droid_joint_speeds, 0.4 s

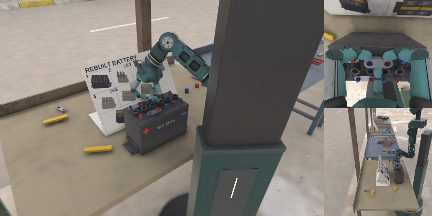R joints -65 -10 135 18 -88 154, 166 262 169, 3 1 -100, 10 -99 0, 30, tips 0 -24 135, 19 11 135, -22 13 136. Torso joints 828. Base. Camera -609 252 664, 82 -4 -57, -5 -100 1

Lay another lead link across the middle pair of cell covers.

[0.00, -0.05, -0.11, 0.00, 0.15, -0.05, 0.90, 0.000, 0.000, 0.000, 0.000, 0.000, 0.000, 0.000, 0.000, 0.000, 0.000, 0.000, 0.000, 0.000]
